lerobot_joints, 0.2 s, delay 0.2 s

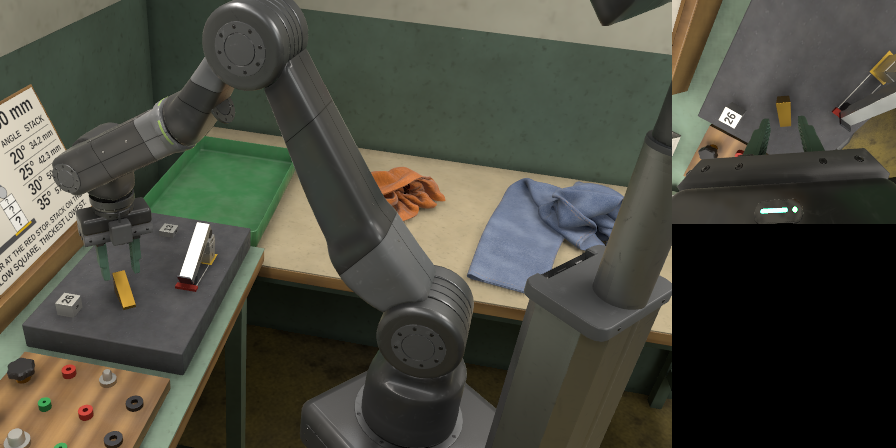R joints -35 43 79 0 58 42, 535 258 65, 0 0 -100, -11 -99 0, 40. Torso joints 498. Base. Camera -383 552 745, 65 -55 -52, -60 -80 8
{"j1.pos": -35.5, "j2.pos": 43.3, "j3.pos": 79.1, "j4.pos": -0.1, "j5.pos": 57.6, "j6.pos": 41.6, "grip.pos": 36, "t1.pos": 497.6, "forward.pos": 0.0, "left.pos": 0.0, "turn_left.pos": 0.0}

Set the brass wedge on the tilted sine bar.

{"j1.pos": -35.3, "j2.pos": 44.6, "j3.pos": 79.4, "j4.pos": -0.1, "j5.pos": 56.1, "j6.pos": 42.0, "grip.pos": 36, "t1.pos": 497.5, "forward.pos": 0.1, "left.pos": -0.1, "turn_left.pos": 0.0}
